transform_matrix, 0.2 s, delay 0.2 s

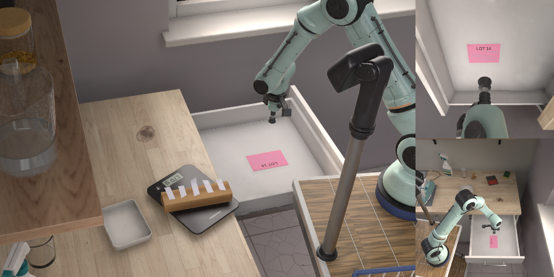R 650 228 177, 0 0 -100, -38 92 0, 40. Camera -746 658 1369, 74 -12 -66, -13 -99 4
matrix: -0.924 -0.381 -0.003 0.650 -0.381 0.924 -0.003 0.228 0.004 -0.001 -1.000 0.177; gripper: 0.040

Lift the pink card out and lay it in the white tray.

matrix: -0.916 -0.401 0.000 0.654 -0.401 0.916 0.003 0.225 -0.001 0.003 -1.000 0.080
